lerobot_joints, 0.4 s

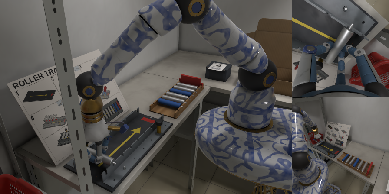R joints -37 43 -8 90 5 45 -47, 510 268 46, 4 -1 -100, 26 97 0, 13, tips 0 -27 146, 5 7 146, -5 7 147. Torso joints 510. Base. Camera 186 778 562, 26 -85 -46, -96 -29 -2
{"j1.pos": -36.8, "j2.pos": 43.0, "j3.pos": -7.6, "j4.pos": 90.4, "j5.pos": 5.1, "j6.pos": 45.2, "j7.pos": -47.3, "grip.pos": 9, "thumb_x.pos": 0.0, "thumb_y.pos": -27.4, "thumb_z.pos": 146.2, "index_x.pos": 5.3, "index_y.pos": 6.6, "index_z.pos": 146.3, "middle_x.pos": -4.9, "middle_y.pos": 6.7, "middle_z.pos": 146.9, "t1.pos": 509.7, "forward.pos": 0.0, "left.pos": 0.0, "turn_left.pos": 0.0}

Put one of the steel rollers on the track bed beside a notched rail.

{"j1.pos": -36.4, "j2.pos": 43.7, "j3.pos": -7.3, "j4.pos": 89.8, "j5.pos": 5.3, "j6.pos": 45.5, "j7.pos": -47.5, "grip.pos": 14, "thumb_x.pos": 0.0, "thumb_y.pos": -3.5, "thumb_z.pos": 135.4, "index_x.pos": -20.5, "index_y.pos": -12.0, "index_z.pos": 122.6, "middle_x.pos": 22.6, "middle_y.pos": -13.1, "middle_z.pos": 121.8, "t1.pos": 509.7, "forward.pos": -0.1, "left.pos": -0.1, "turn_left.pos": 0.0}
